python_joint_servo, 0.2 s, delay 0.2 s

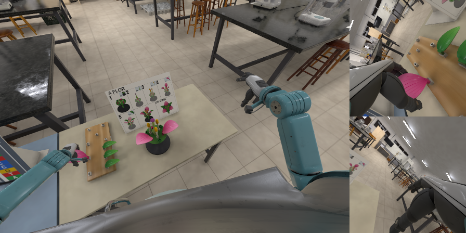R joints -7 27 20 131 20 -62 13, 442 -400 1146, 47 -9 -88, 87 -15 47, 96, tips 15 -12 123, 21 106 124, 4 106 125. L joints 19 47 -46 74 8 -42 52, 447 447 847, -4 24 -97, -98 -19 -1, 62, tips 15 -3 124, 21 -87 125, 4 -74 125. Torso joints 488. Base. Head -13 53. Camera 95 -17 1536, 58 -13 -80, -23 -97 0
right.servo_j([-0.116, 0.468, 0.342, 2.285, 0.347, -1.090, 0.233])
right.gripper.move(0.096)
right.move_thumb(0.015, -0.012, 0.123)
right.move_index(0.021, 0.106, 0.124)
right.move_middle(0.004, 0.106, 0.125)
left.servo_j([0.329, 0.814, -0.796, 1.291, 0.138, -0.734, 0.906])
left.gripper.move(0.062)
left.move_thumb(0.015, -0.003, 0.124)
left.move_index(0.021, -0.087, 0.125)
left.move_middle(0.004, -0.074, 0.125)
torso.move(0.488)
base.move(0.000, 0.000, 0.000)
head.move(-0.228, 0.932)

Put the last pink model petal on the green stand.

left.servo_j([0.328, 0.821, -0.794, 1.304, 0.143, -0.742, 0.905])
left.gripper.move(0.040)
left.move_thumb(0.015, -0.015, 0.124)
left.move_index(0.021, -0.079, 0.125)
left.move_middle(0.004, -0.069, 0.125)
